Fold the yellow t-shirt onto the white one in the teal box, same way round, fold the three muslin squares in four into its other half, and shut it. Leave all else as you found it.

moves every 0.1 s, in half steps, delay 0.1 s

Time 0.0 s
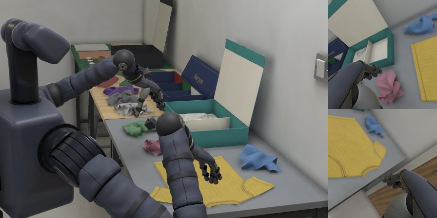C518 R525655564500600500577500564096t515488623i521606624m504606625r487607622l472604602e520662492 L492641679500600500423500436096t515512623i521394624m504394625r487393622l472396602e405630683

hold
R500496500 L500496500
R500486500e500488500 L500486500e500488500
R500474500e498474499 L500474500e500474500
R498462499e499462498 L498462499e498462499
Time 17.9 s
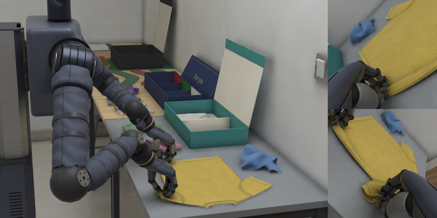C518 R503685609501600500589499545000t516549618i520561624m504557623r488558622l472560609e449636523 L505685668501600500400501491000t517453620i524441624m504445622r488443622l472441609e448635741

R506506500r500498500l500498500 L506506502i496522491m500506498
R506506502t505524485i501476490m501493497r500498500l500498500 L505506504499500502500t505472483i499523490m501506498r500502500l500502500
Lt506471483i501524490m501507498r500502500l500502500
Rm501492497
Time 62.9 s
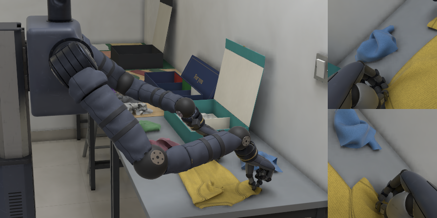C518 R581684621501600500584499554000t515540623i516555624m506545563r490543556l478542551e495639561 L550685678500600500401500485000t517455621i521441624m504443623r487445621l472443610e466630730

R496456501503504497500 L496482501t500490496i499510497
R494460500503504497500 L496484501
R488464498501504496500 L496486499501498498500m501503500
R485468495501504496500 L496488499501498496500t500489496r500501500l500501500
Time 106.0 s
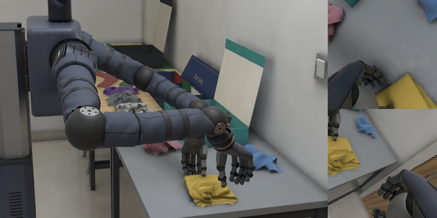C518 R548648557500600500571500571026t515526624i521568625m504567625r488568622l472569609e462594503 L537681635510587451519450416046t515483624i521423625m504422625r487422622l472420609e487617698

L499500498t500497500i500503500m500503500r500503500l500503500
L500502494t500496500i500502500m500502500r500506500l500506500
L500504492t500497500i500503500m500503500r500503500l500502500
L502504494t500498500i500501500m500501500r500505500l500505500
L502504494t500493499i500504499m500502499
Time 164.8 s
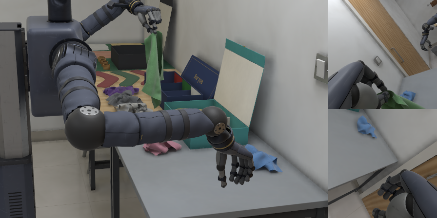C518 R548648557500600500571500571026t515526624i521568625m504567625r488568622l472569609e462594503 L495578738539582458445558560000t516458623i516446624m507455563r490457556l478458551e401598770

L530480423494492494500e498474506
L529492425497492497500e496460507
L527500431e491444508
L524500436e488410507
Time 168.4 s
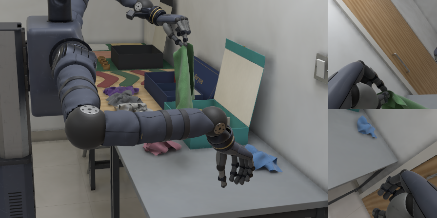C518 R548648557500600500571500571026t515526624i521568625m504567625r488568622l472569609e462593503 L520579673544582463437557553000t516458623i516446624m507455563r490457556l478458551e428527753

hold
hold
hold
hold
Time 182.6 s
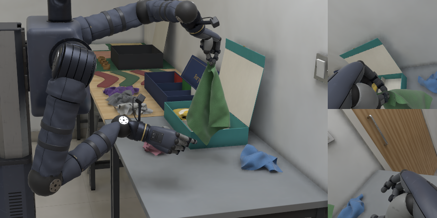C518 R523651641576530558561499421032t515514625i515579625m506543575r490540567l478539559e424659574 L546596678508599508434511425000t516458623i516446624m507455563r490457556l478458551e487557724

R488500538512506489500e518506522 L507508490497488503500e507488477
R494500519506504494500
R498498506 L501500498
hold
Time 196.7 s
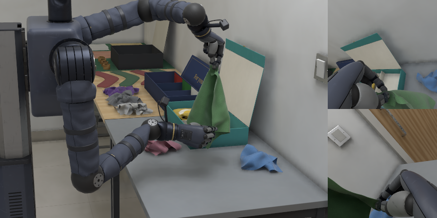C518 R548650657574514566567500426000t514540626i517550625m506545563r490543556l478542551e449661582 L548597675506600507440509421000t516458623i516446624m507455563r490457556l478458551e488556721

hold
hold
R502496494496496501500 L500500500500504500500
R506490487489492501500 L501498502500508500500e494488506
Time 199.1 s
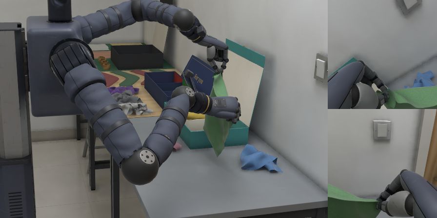C518 R560629633534573559593466488000t512541625i517550625m506545563r490543556l478542551e491628537 L552603678515599505406516471000t516458622i517446624m507455563r490457556l478458551e479559738

R516478488479486502500e529454486 L505516504500514500500
R516478490477486501500 L505516504500512500500
R513480491477484501500 L506514502501512498500
R513478491477484501500 L506512502499510498500
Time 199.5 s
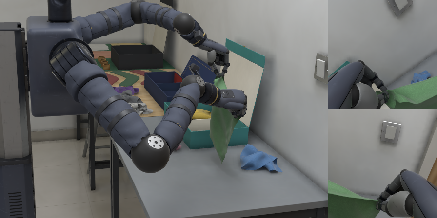C518 R563625631528583549594466504000t512541625i517550625m506545563r490543556l478542551e497619534 L553606679517599504404517480000t516458622i517446624m507455563r490457556l478458551e478561741

R512478493479486502500 L506512502500510500500
R514478496479486502500 L506512502500510500500
R514480496477484501500 L506514502500508500500
R514478496477484501500 L506514502500508500500
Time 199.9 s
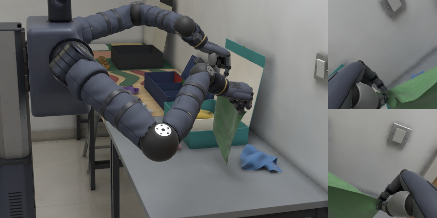C518 R566621629522590538593469520000t512541625i517550625m506545563r490543556l478542551e502612535 L555609679517599503402517486000t516458622i517446624m507455563r490457556l478458551e477564742

R514478496479486502500 L508512502500508500500
R513480498479486502500 L508512502500510500500
R513478500477486499500 L508512502500510500500
R513478500477484499500 L508512502500508500500
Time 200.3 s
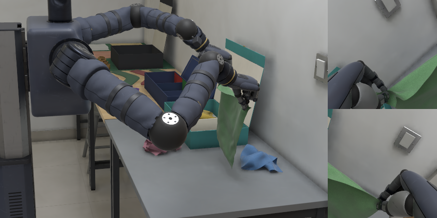C518 R569616628518595524590474534000t512542625i517550625m506545563r490543556l478542551e507606538 L556612680517599502402517493000t516458622i517446624m507455563r490457556l478458551e477566743

R515478500477484501500 L508512500498508499500
R515478500479486502500 L506512500500510500500
R510482503483490501500 L506510500500508500500
R506488502487492500500 L504508501500504500500
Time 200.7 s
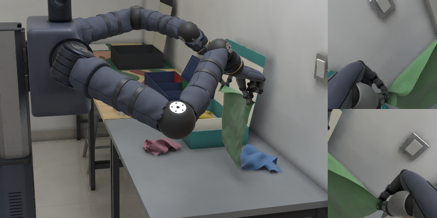C518 R572612627515598511586481547000t511542625i517550625m506545563r490543556l478542551e512600543 L558614680517599501401517499000t516458622i517446624m507455563r490457556l478458551e476567744

hold
hold
R500500500500500500500
hold
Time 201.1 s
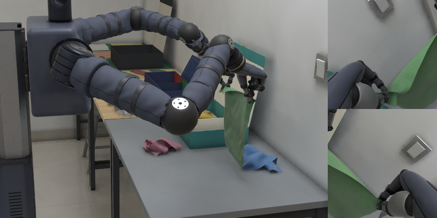C518 R572612628515599509585483549000t511542625i517550625m506545563r490543556l478542551e513600544 L558615680517599500401517500000t516458622i517446624m507455563r490457556l478458551e476568744

L500500500
R500498500
hold
hold
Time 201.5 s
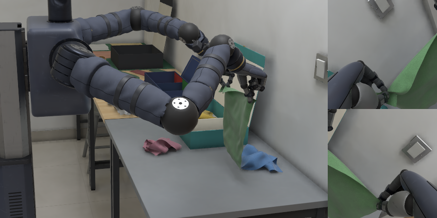C518 R572611628515599509585483549000t511542625i517550625m506545563r490543556l478542551e513600544 L558615680517599500401517500000t516458622i517446624m507455563r490457556l478458551e476568744

hold
hold
hold
L500502500
R500506500 L500514500501502498500
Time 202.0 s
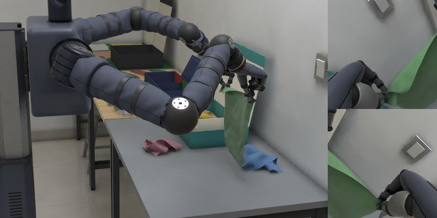C518 R572611628515599509585483549000t511542625i517550625m506545563r490543556l478542551e513600544 L558615680517599500401517500000t516458622i517446624m507455563r490457556l478458551e476568744

R499512502 L500530500
R499522504501500498500 L498548499499500498500
R499528504501500496500 L498560499499500496500
R499534502501500496500 L500564500499500496500
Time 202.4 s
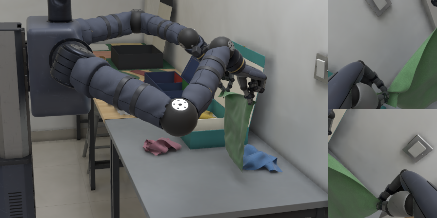C518 R572615628516598509585482549000t511542625i517550625m506545563r490543556l478542551e512602543 L558622679518598500402518500000t516458622i517446624m507455563r490457556l478458551e477574745

R498536501501500496500 L498562499499500496500e499532504
R488544498503500497500 L490558497500500494500
R478548496504500495500 L478554496500500494500
R467552492504500493500e470520468 L467552492500500494500
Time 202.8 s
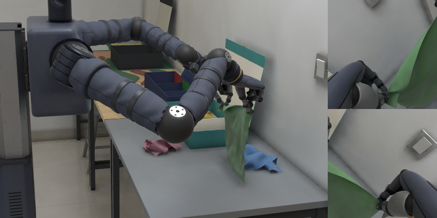C518 R571623628518598511585479548000t511542625i517550625m506545563r490543556l478542551e508607540 L557635679522598500402522500000t516458622i517446624m507455563r490457556l478458551e476581745

R457552489 L459548490500500494500
R454552486501500496500 L457548489500500494500
R456550487503500497500 L457548489
R455548489503500497500 L459546490501500496500
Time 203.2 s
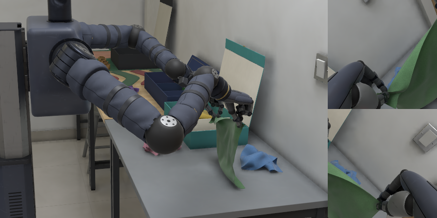C518 R562634626522597512584474548000t511541625i517549625m506545563r490543556l478542551e501611533 L549646677526596500404526500000t516458622i517446624m507455563r490457556l478458551e474589747

R455546489501500496500 L459544490e490530505
R453544488501500496500 L457542489499500496500e491528502
R452544487 L457540489
R452544487502500499500 L457540489499500498500
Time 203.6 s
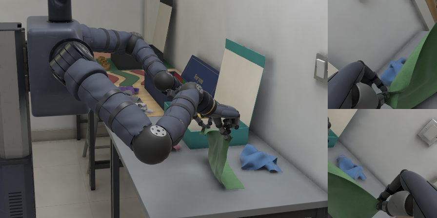C518 R553644623525596514583471547000t511541625i517549625m506545563r490543556l478542551e494614528 L540655675529596500404529500000t516458622i517446624m507455563r490457556l478458551e472596748

R453546488501500496500 L457542489501500498500
R453544488 L460540488
R453544488 L462540488501500498500e493530496
R455544489 L461540490e493528496
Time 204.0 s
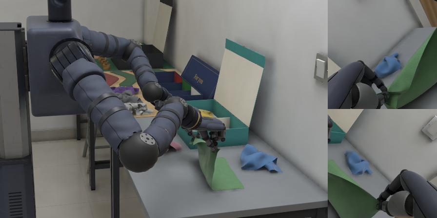C518 R543653621527595515583469547000t511541625i517549625m506545563r490543556l478542551e486617523 L532663672530595500405530500000t516458622i517446624m507455563r490457556l478458551e469603747

R455546489 L461538490e491528495
R453544488 L461538490e491528495
R453544488 L462538488
R453544488 L464534489
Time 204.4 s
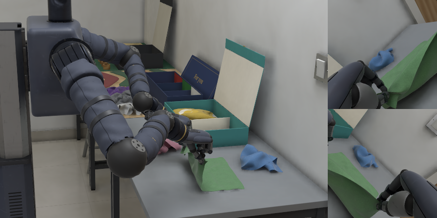C518 R533663618527595514583470547000t511541625i517549625m506545563r490543556l478542551e480619520 L523672670531595500405531500000t516458622i517446624m507455563r490457556l478458551e468610746

R452542487 L463530491
R452542487499500502500 L465528491499500502500
R452540487499500504500 L469524493501500504500
R452538487498500506500e480498490 L471520491500500506500e500510494
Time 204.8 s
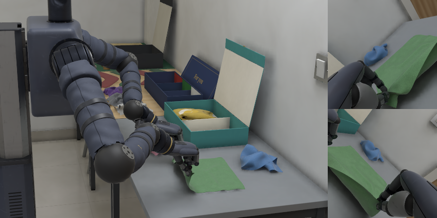C518 R523672616526595514583470547000t511541625i517549625m506545563r490543556l478542551e473621518 L516678668530595500405530500000t516458622i517446624m507455563r490457556l478458551e465615745

R450536485496500507500 L469518491500500508500e500508494
R448532486496500507500 L465514491500500508500e499508496
R445528488495500509500 L459508490500500508500
R455520489496500507500 L461502490500500508500
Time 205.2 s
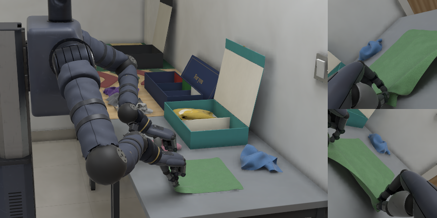C518 R511680613521597512584476548000t511541625i517549625m506545563r490543556l478542551e469621516 L509682666525597500403525500000t516458622i517446624m507455563r490457556l478458551e465617744

R467512490496500505500 L471502491500500506500
R483506495 L485502495501500504500
hold
hold
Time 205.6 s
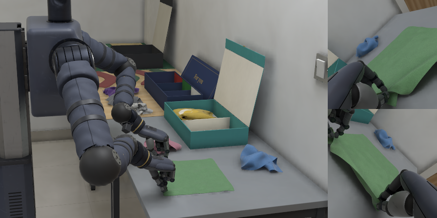C518 R505682611518598510585479548000t511542625i517549625m506545563r490543556l478542551e467621515 L503682665521598500402521500000t516458622i517446624m507455563r490457556l478458551e464618743

hold
L500498500
R502492501499500502500 L500494500
R506482502499500504500 L504488501499500502500
R511470503497500503500 L508482502500500506500
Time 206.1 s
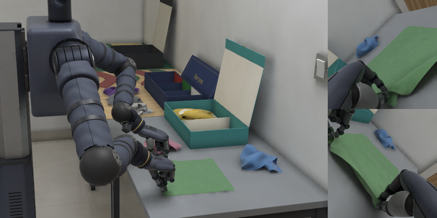C518 R506681611517598510585480548000t511542625i517549625m506545563r490543556l478542551e468620515 L503681665521598500402521500000t516458622i517446624m507455563r490457556l478458551e465617744

R517462505496500505500 L512474502500500508500
R524458505496502507500 L516470503500498508500e516472503
R527460506495502509500 L520474504502498509500
R531466509495502511500 L522478504501498511500
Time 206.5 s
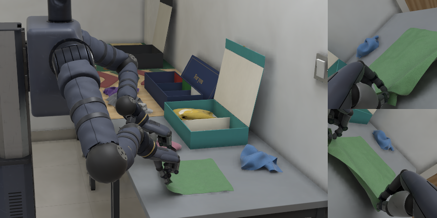C518 R510673612513599507586485548000t511542625i517549625m506545563r490543556l478542551e474619516 L506676665515599500401515499000t516458622i517446624m507455563r490457556l478458551e468612744

R535474509494502513500 L525482506500498515500
R541478510492502514500 L529484507499496516500
R545478511491502516500 L532484505499496518500
R548480513491504516500 L534486506499498518500
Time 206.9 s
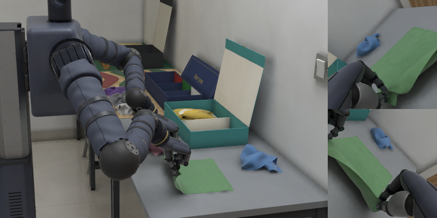C518 R517668614504600502588496547000t511542625i517549625m506545563r490543556l478542551e482619521 L511672667504600500400504497000t516458622i517446624m507455563r490457556l478458551e470607744

R550482513491504516500 L536488507499498518500
R550488513491502516500e547498537 L535492509501498519500e519472493
R550492513493502517500 L535494509501496517500e519474491
R550496513493504517500 L536496507499496516500
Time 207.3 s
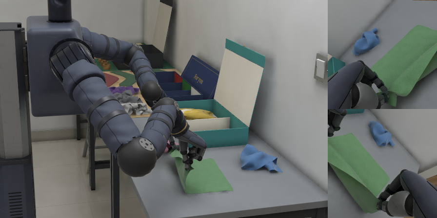C518 R527664616491600495589510545000t511542625i517549625m506545563r490543556l478542551e491620529 L518670668490600500401490496000t516458622i517446624m507455563r490457556l478458551e474602743

R550502513491504516500 L536500507497496518500
R551508511492504514500 L535504509499498518500
R549514511493502515500 L535510509499498516500
R548518513493502515500 L534514506499498516500
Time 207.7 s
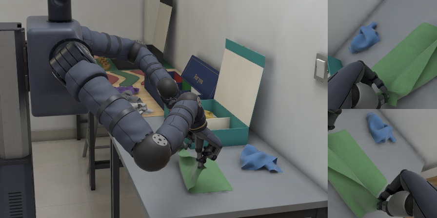C518 R538665619479597490588523542000t511542625i517549625m506545563r490543556l478542551e499621538 L525671670477597498403477493000t516458622i517446624m507455563r490457556l478458551e477600740

R547522512493504515500 L531516507499496516500
R545524511492504514500 L529516507499496516500
R541526510492502514500 L529518507497496516500
R535528509494502513500 L526520504498498514500
